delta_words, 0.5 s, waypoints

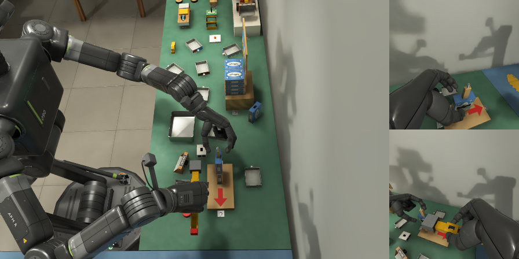R -82 879 452, 1 81 59, 100 0 -2, 8, tips 16 30 124, 15 62 125, 6 45 63, -10 43 56, -22 42 51. L -18 977 627, -2 76 -65, -100 -1 3, 46, tips 15 -17 124, 24 -77 125, 6 -77 125, -10 -40 66, -22 -40 59. Base. Camera 1143, -8 81 58, 100 9 0

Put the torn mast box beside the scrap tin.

R right 0 close 8t501514496i502485495m500500500r500500500l500500500 L left 1 down 25 near 20 tipaway 0 open 1t500500500i500500500m500500500r500500499l500500499 B500500500
